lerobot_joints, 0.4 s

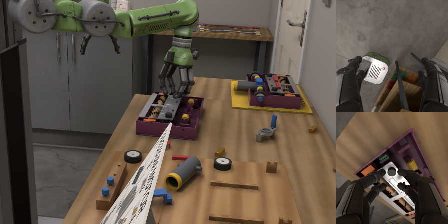R joints -38 6 64 26 130 131 -152, 448 81 67, -8 -11 -99, 79 -61 0, 25, tips 18 -21 146, 18 21 147, -18 21 147, -18 -21 147. L joints 88 -37 76 72 125 141 -120, 90 529 85, 0 0 -100, 92 39 0, 126, tips 18 74 147, 18 -74 147, -18 -74 147, -18 74 147. Torso joints 724. Base. Camera 557 -1329 524, -9 93 -35, 99 11 4
{"right_j1.pos": -38.2, "right_j2.pos": 5.6, "right_j3.pos": 64.3, "right_j4.pos": 26.3, "right_j5.pos": 130.4, "right_j6.pos": 130.9, "right_j7.pos": -152.4, "right_grip.pos": 20, "right_thumb_x.pos": 18.4, "right_thumb_y.pos": -20.5, "right_thumb_z.pos": 146.2, "right_index_x.pos": 18.4, "right_index_y.pos": 20.6, "right_index_z.pos": 146.6, "right_middle_x.pos": -18.4, "right_middle_y.pos": 20.9, "right_middle_z.pos": 146.5, "right_ring_x.pos": -18.4, "right_ring_y.pos": -20.7, "right_ring_z.pos": 146.6, "left_j1.pos": 88.4, "left_j2.pos": -37.5, "left_j3.pos": 75.8, "left_j4.pos": 71.5, "left_j5.pos": 125.1, "left_j6.pos": 141.2, "left_j7.pos": -120.1, "left_grip.pos": 100, "left_thumb_x.pos": 18.4, "left_thumb_y.pos": 74.0, "left_thumb_z.pos": 146.6, "left_index_x.pos": 18.4, "left_index_y.pos": -74.1, "left_index_z.pos": 146.5, "left_middle_x.pos": -18.4, "left_middle_y.pos": -74.1, "left_middle_z.pos": 146.5, "left_ring_x.pos": -18.4, "left_ring_y.pos": 74.1, "left_ring_z.pos": 146.5, "t1.pos": 724.4, "forward.pos": 0.0, "left.pos": 0.0, "turn_left.pos": 0.0}

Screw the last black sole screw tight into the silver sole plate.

{"right_j1.pos": -38.4, "right_j2.pos": 5.3, "right_j3.pos": 65.0, "right_j4.pos": 25.5, "right_j5.pos": 130.3, "right_j6.pos": 129.8, "right_j7.pos": -157.6, "right_grip.pos": 18, "right_thumb_x.pos": 18.4, "right_thumb_y.pos": -18.5, "right_thumb_z.pos": 146.2, "right_index_x.pos": 18.4, "right_index_y.pos": 17.6, "right_index_z.pos": 146.6, "right_middle_x.pos": -18.4, "right_middle_y.pos": 17.9, "right_middle_z.pos": 146.5, "right_ring_x.pos": -18.4, "right_ring_y.pos": -17.7, "right_ring_z.pos": 146.6, "left_j1.pos": 88.4, "left_j2.pos": -37.4, "left_j3.pos": 75.7, "left_j4.pos": 71.4, "left_j5.pos": 125.2, "left_j6.pos": 141.2, "left_j7.pos": -120.1, "left_grip.pos": 100, "left_thumb_x.pos": 18.4, "left_thumb_y.pos": 74.0, "left_thumb_z.pos": 146.6, "left_index_x.pos": 18.4, "left_index_y.pos": -74.1, "left_index_z.pos": 146.5, "left_middle_x.pos": -18.4, "left_middle_y.pos": -74.1, "left_middle_z.pos": 146.5, "left_ring_x.pos": -18.4, "left_ring_y.pos": 74.1, "left_ring_z.pos": 146.5, "t1.pos": 724.4, "forward.pos": 0.0, "left.pos": 0.1, "turn_left.pos": 0.0}
